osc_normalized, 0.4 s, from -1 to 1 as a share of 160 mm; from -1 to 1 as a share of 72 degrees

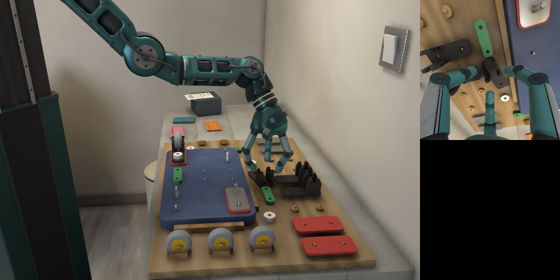R 453 356 884, -1 0 -100, -99 12 1, 57, tips 0 -37 153, 32 18 153, -32 18 152. Base. Camera 826 -433 1323, -53 75 -40, 82 57 -1

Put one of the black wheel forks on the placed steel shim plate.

[-0.002, -0.005, -0.090, 0.007, -0.006, 0.001, 0.41, 0.000, 0.031, -0.010, -0.034, -0.016, -0.009, 0.033, -0.019, -0.013, 0.000, 0.000, 0.000]
